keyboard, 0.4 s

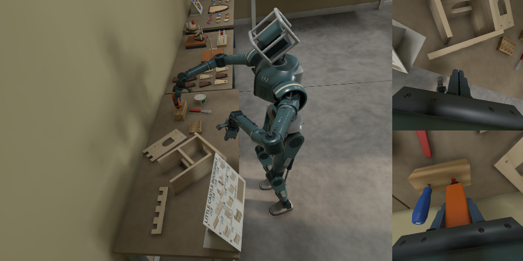R -365 1212 1651, -43 90 4, -8 0 -100, 42. L -20 1158 1132, -34 92 18, -5 -21 98, 1. Base. Camera 1386, -12 68 72, 99 17 0

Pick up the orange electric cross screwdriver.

R> r38 x10 L> a31 f6 w13 k9 e19 l1 z44
